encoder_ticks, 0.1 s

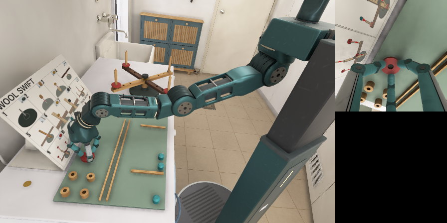R joints -77 64 35 -11 -60 -162, 250 632 29, 0 0 -100, -48 -88 0, 33, tips 0 -23 152, 22 13 152, -22 13 152. Torso joints 589. Base. Camera -301 677 621, 67 -46 -58, -50 -86 12
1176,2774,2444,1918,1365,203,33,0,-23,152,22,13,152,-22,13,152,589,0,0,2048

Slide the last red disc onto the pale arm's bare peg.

1177,2779,2427,1917,1376,205,18,0,-14,148,8,5,146,-8,5,146,589,0,0,2048
